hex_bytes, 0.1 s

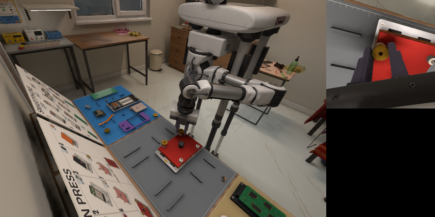R 115 497 487, 1 100 1, 95 -1 -32, 25. Base. Camera 556, 4 61 79, 100 -7 0

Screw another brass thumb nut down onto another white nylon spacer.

8067FE8018067F8AACD3F800800800
